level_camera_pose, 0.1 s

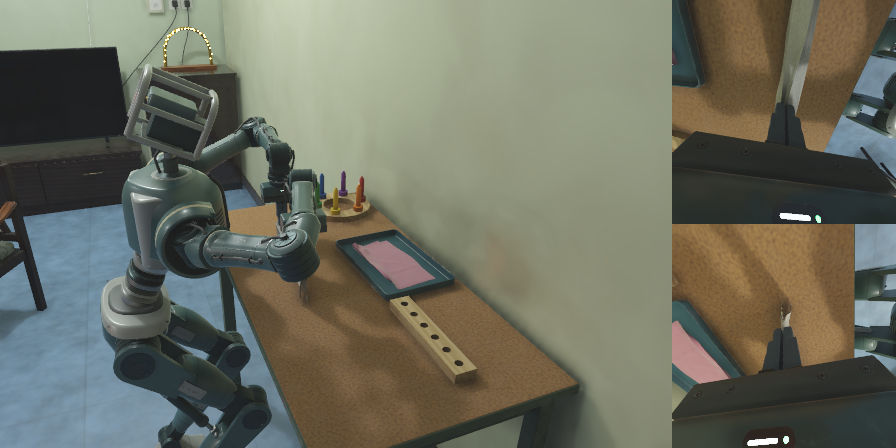R -75 672 1207, 1 100 1, -95 1 -30, 2. L -152 673 1422, 1 100 0, -95 1 -30, 1. Base. Camera 1613, 0 43 90, 100 -1 0
R481668552501600501405501470002 L462668605501600500405501470001 B500500500

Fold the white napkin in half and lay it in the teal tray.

R490659555506600503405506469000 L470660608505600503405506469000
